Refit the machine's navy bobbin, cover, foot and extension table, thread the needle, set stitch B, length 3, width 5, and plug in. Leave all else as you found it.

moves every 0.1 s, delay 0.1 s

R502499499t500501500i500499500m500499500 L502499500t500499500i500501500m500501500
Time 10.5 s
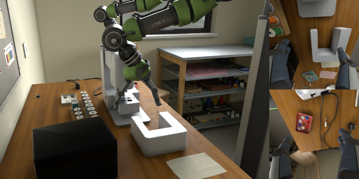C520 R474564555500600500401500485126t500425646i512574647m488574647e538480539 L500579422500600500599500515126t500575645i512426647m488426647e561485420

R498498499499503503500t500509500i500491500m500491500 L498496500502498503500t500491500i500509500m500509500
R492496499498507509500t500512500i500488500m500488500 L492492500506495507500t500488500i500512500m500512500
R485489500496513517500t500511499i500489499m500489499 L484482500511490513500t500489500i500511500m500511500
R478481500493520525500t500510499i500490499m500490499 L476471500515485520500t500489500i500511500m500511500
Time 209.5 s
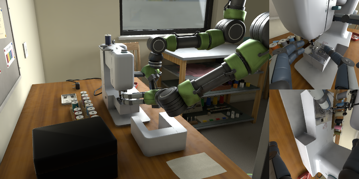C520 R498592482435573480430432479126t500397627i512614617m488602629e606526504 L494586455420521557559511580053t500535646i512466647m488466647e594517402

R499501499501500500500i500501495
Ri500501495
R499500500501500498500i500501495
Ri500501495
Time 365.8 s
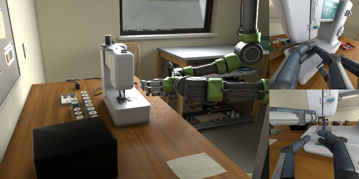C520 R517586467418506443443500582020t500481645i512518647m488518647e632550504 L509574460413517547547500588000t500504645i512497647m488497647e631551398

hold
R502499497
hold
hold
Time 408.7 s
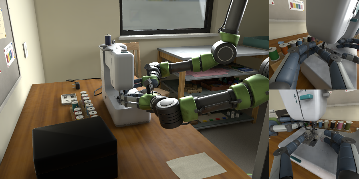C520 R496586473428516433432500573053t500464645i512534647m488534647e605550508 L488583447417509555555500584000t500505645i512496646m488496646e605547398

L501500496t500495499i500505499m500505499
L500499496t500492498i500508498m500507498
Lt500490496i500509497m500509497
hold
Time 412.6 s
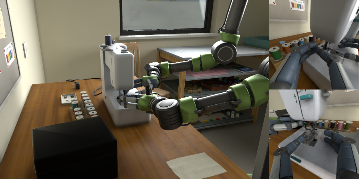C520 R496586473428516433432500573053t500464645i512534647m488534647e605550508 L487584445417509555555500583000t500503645i512498647m488498647e604546398

L500501507
L501500508
L503499508
L504498508t500502501i500498500m500498500
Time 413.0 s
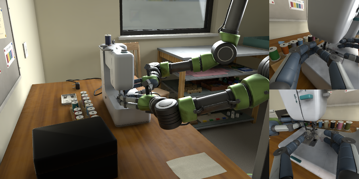C520 R496586473428516433432500573053t500464645i512534647m488534647e605550508 L487584446417509555555500583000t500503645i512498647m488498647e604546398

L504498507
L504498505t500502500
L503498503
Lt500500499
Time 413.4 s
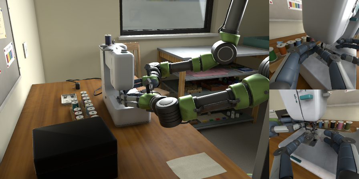C520 R496586473428516433432500573053t500464645i512534647m488534647e605550508 L488584449417509555555500584000t500505646i512496647m488496647e605546399

L502499501t500499499i500501499m500501499
Li500502499
Lt500498500m500502499
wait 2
Lt500499500m500501500
Li500501500
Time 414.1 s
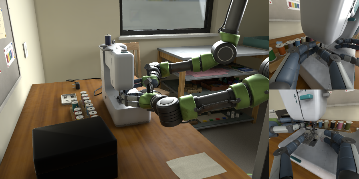C520 R496586473428516433432500573053t500464645i512534647m488534647e605550508 L488584449417509555555500583000t500505645i512496647m488496647e605547399

hold
Lt500500499
Lt500501500m500501500
Lt500500499
Lt500499500m500501499
hold
Li500501499
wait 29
L502499501
L504499501500499501500
L505499502
L505499502
L504499502500500500500
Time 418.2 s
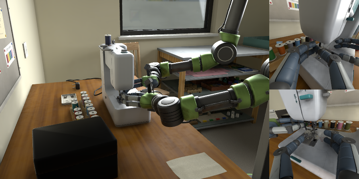C520 R496586473428516433432500573053t500464645i512534647m488534647e605550508 L489584450417509554555500584000t500505645i512496646m488496647e606547399

L503499502t500497499i500502499m500502499
L503499502t500490496i500510497m500510497
L504499502t500490496
L504499502
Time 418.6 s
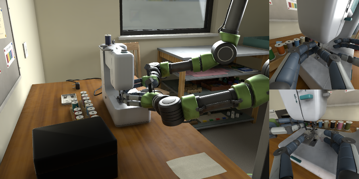C520 R496586473428516433432500573053t500464645i512534647m488534647e605550508 L490584450416509554555500584000t500503645i512497647m488496647e607547399

L504499502t500502501i500499500m500499500
L504500502t500502500
L504500502
Lm500500499
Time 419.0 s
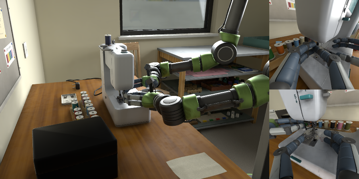C520 R496586473428516433432500573053t500464645i512534647m488534647e605550508 L491584451416509554554500584000t500504645i512496647m488496647e608547399

Lm500501499
Lt500499500i500501499
Lt500498499i500503498m500503498
Lt500498499
Lt500499500i500501499m500501499
Li500502499m500502499
Lt500496498i500504498m500505498
Li500505498
hold
Lt500496498
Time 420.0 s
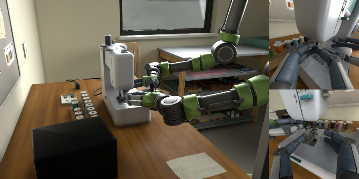C520 R496586473428516433432500573053t500464645i512534647m488534647e605550508 L491584451417509554555500584000t500503644i512496646m488496646e609548399

Lt500494498i500507498m500507498
Lt500495499i500506499m500506499
L500498498500502500500t500499499i500503499m500503499
L499498497500505500500t500502500i500499499m500499499
L499498496499507499500t500511501i500491500m500491500
L499498495499508499500t500505501i500496500m500496500
L499498495499508499500t500512501i500489500m500489500
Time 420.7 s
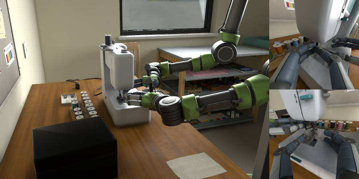C520 R496586473428516433432500573053t500464645i512534647m488534647e605550508 L491583451419509557558500582000t500505645i512495646m488495646e607547399

L498498495499508499500t500505500i500496500m500496500
L499499495499508499500t500509500i500491500m500491500
L498498494499508499500t500503500i500496500m500496500
L498499494499508499500t500507500i500492500m500493500
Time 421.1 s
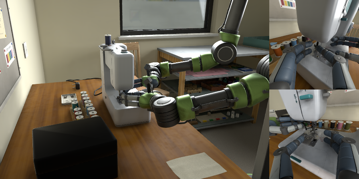C520 R496586473428516433432500573053t500464645i512534647m488534647e605550508 L490583450424510564565500576012t500516646i512486647m488486646e602545398

L498498495499508499500t500503500i500496500m500496500
L498499495499508499500t500506500i500493500m500493500
L498499495499508499500t500503500i500496500m500496500
L498499495499508499500t500506500i500494500m500494500
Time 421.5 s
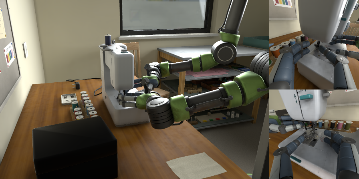C520 R496586473428516433432500573053t500464645i512534647m488534647e605550508 L489583448430512570571500571025t500521646i512480647m488480646e596543397

L498499495499508499500t500504500i500497500m500497500
L498499495499508499500t500506500i500494500m500494500
L498498496499508500500i500496500
L499499497
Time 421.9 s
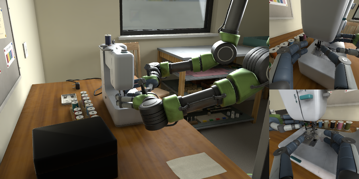C520 R496586473428516433432500573053t500464645i512534647m488534647e605550508 L489583447436513576577500564036t500527646i512474647m488474647e590540396

hold
L501499499
hold
hold
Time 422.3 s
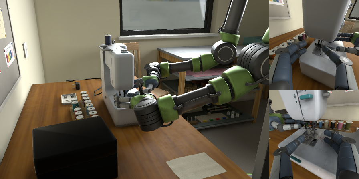C520 R496586473428516433432500573053t500464645i512534647m488534647e605550508 L488583446440514579580500560042t500530646i512471647m488471647e586538395

hold
R501499501t500501500i500499500m500499499 L504499502500496498500t500498500i500501500m500501500
R501499503500501500500t500506499i500495499m500495499 L506499504500491496500t500495499i500503500m500503500
R501499504t500503500i500497500m500496500 L508500507500487494500t500498500i500501500m500501500
R501499505t500503500i500498500 L509499507500484494500t500495499i500504499m500504499
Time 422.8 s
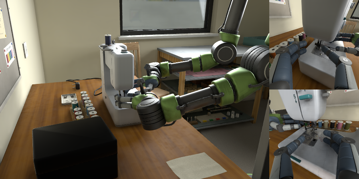C520 R496586473428516433432500573047t500467645i512532646m488532646e605550508 L489583447437516576577499564038t500527645i512473647m488472647e589540395

R501499505500501500500t500511498i500492499m500491499 L509499507500482494500t500499500i500501500m500501500
R500499505t500504500i500495500m500495500 L509499507500481493500t500496499i500504499m500503499
R500499505500501500500t500504501i500496500m500495500 L509499508500480493500t500500501i500500501m500500501
R500499505t500502502i500496501m500496501 L509499508500479492500t500497500i500502500m500502500
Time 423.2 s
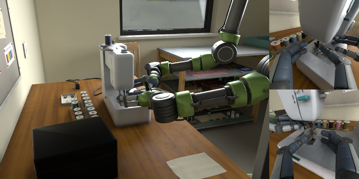C520 R496586475427516434433500574035t500474644i512526646m488525646e605550508 L491583449425521563563494577032t500524645i512475646m488474646e603546398

R501499505500501500500t500504500m500496500 L509499508501479491500t500499500i500502500
R501499505t500505500i500496500m500495500 L509499508503478489500t500498500
R501499504500502500500t500505500i500495500 L508499508505478485500t500495498i500504499m500504499
R500499504t500505499i500496499m500496499 L508500508507478482500t500497500i500504500m500504500
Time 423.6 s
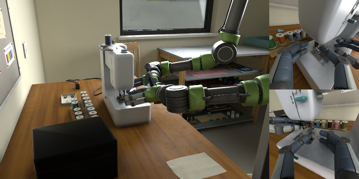C520 R496586477426516434433500575026t500478645i512522647m488521647e605550509 L493584451415529544543488590029t500523645i512477646m488476646e615549399

Rt500503500i500497500m500497500 L507500509508479480500
Rt500503499i500498499m500498499 L507500509509479479500t500499501i500503501m500503501
Rt500510497i500492498m500492498 L506499509510478479500t500501500i500500501m500501500
Rt500502500i500496500m500497500 L506499509510478479500t500497499i500502499m500502499
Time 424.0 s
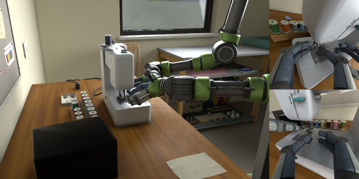C520 R495586478425516435434500575018t500483645i512519646m488517646e605551509 L495585453415545528517474595023t500520645i512481647m488480647e622550400

Rt500500501 L505498509511480479500t500497500i500503500m500503500
Rt500504499i500497499m500497499 L504497509511482480500t500499500i500502499m500501500
Rt500499501i500500501m500500501 L503497509511483480500t500497499i500504499m500503499
Rt500505498i500496499m500496499 L503497508511484481500t500500501i500500501m500501500
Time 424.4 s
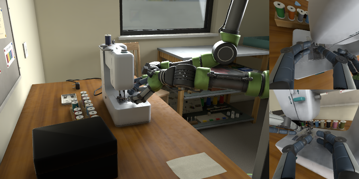C520 R495586478425516435434500575011t500486644i512515646m488514646e605551509 L496585455421560517493464593018t500518645i512483646m488482646e623550401

Rt500497501i500501501m500502501 L503497506511485482500t500498500i500501500m500501500
Rt500497501 L504498505511486483500t500499501i500501501m500501501
L504499504510487483500t500499499i500502499m500501500
L504499503510489484500t500496499i500504499m500503500
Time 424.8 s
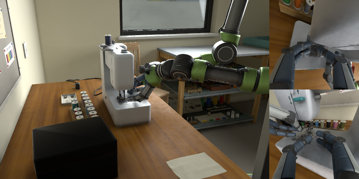C520 R495586478425516435434500575011t500485645i512514646m488514646e605551509 L497585458434574512468458585015t500516645i512484647m488483646e620550403

L503498502507492489500t500499500i500501500m500501500
Lt500497499i500502499m500502499
Lt500502501i500499501m500501501
hold
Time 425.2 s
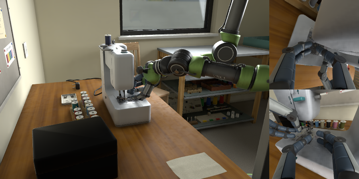C520 R495586478425516435434500575013t500485645i512514646m488514646e605551509 L498584459442580512456456578011t500514644i512487646m488485646e618550404

Lm500500501
L501500500
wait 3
L503498500
L505498500
L508497500
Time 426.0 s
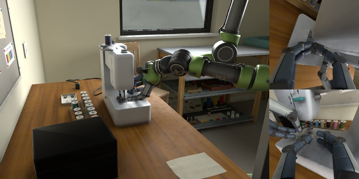C520 R495586478425516435434500575013t500485645i512514646m488514646e605551509 L498585459442581512455456578013t500516645i512485647m488485647e618550404

L510496500
L512495500
L513494500
L514494500
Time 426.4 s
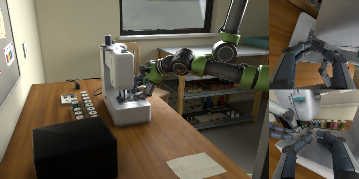C520 R495586478425516435434500575013t500485645i512514646m488514646e605551509 L501584459442581512455456578013t500516645i512485647m488485647e620550403

L513494500
L512495500
L510496500
hold
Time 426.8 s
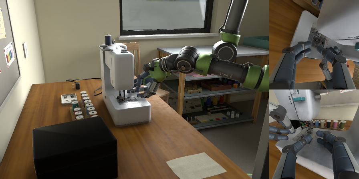C520 R495586478425516435434500575013t500485645i512514646m488514646e605551509 L504582459442581512455456578013t500516645i512485647m488485647e623550402

hold
hold
hold
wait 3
L501500499498503505500t500503500i500497500m500497500
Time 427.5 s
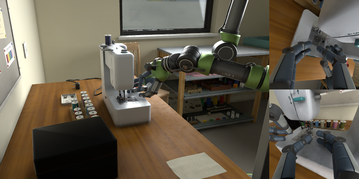C520 R495586478425516435434500575013t500485645i512514646m488514646e605551509 L506582459442581512455456578013t500516645i512485647m488485647e624551402

L500502497495507510500t500504500i500496500m500496500
L500503496493510514500t500505500i500495500m500495500
L500503496492511516500
L500504496491512517500t500504500i500495500m500495500
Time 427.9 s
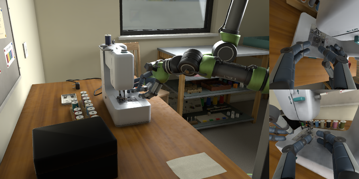C520 R495586478425516435434500575013t500485645i512514646m488514646e605551509 L505582458435575513465456583022t500520645i512481647m488481647e626551401

L499504496491512517500t500504500
L498503495491512517500t500505500i500495500m500495500
R501499500 L497503495492512518500
L497503495492512518500t500505500i500495500m500495500
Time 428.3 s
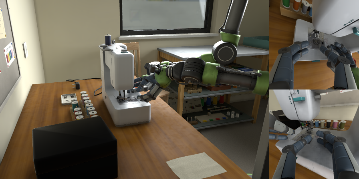C520 R495586478425516435434500575013t500485645i512514646m488514646e605551509 L505583457425564515484460590032t500525645i512476647m488476647e629551399

L496502496492512518500
L495501495491512518500t500505500i500495500m500495500
L495501496491512518500t500503500
L495500496491512517500t500505500i500495500m500495500
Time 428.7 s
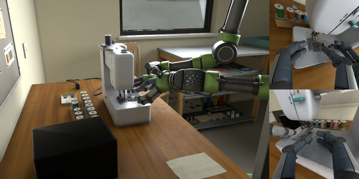C520 R495586478425516435434500575013t500485645i512514646m488514646e605551509 L503584456416551521503467594042t500530645i512471647m488471647e630551399

L495500496492512517500t500503500
L494499496492512518500t500506500i500494500m500494500
L494499496492512518500t500503500i500497500m500497500
L494498496491512518500t500506500i500494500m500494500
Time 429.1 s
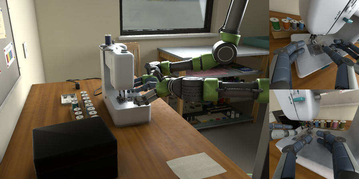C520 R495586478425516435434500575013t500485645i512514646m488514646e605551509 L501584455412539527519476595050t500534645i512467647m488467647e629551399

L494498496491512517500t500503500i500496500m500496500
L494498497491512517500t500506500i500494500m500494500
L493498497492512517500t500503500i500496500
L493498498492512517500t500506500i500494500m500494500
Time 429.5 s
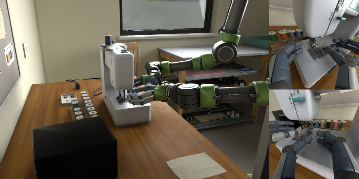C520 R495586478425516435434500575013t500485645i512514646m488514646e606551509 L499583455410523537536492593063t500541645i512461647m488461647e625551399

L493497498492512516500
L496497498494509512500
hold
hold
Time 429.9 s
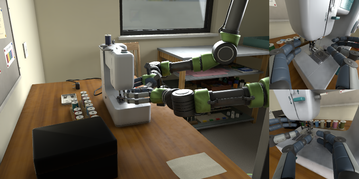C520 R495586478425516435434500575013t500485645i512514646m488514646e606551509 L497583454412512546547505588072t500545645i512456647m488456647e619550399

hold
hold
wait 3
L495499500500500501500
L489499500499500502500
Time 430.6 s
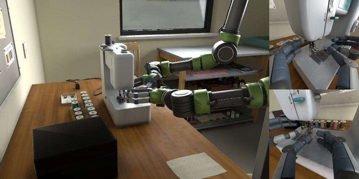C520 R495586478425516435434500575013t500485645i512514646m488514646e606551509 L496583454412511547548506588072t500545645i512456647m488456647e619550399

L484498499
L482498499499500502500t500501500i500499500m500499500
L484498498
L486498497t500502500i500498500m500498500
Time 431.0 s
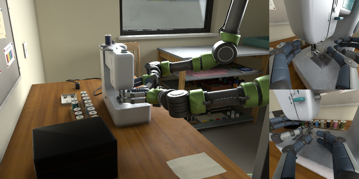C520 R495586478425516435434500575013t500485645i512514646m488514646e606551509 L492582454412510547548508588073t500545645i512456647m488456647e614549400

L488498496
L488498495t500502500
L492498494500500501500
L496497493i500499500m500499500
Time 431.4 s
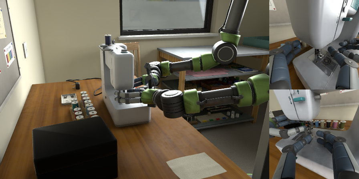C520 R495586478425516435434500575013t500485645i512514646m488514646e606551509 L488582453412509547548508587076t500547645i512454647m488454647e610548400

L499497493499500502500
L500496493t500501500i500498500m500498500
L501497493
L501496493500500502500t500502500
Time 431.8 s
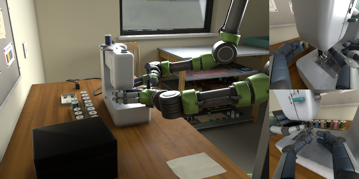C520 R495586478425516435434500575013t500485645i512514646m488514646e606551509 L486581451412508547548510587077t500548646i512453647m488453647e609548400

L501497493499500502500
L501496493t500502500i500498500m500498500
L501496493499500502500
L501496493499500502500t500502500i500498500m500498500
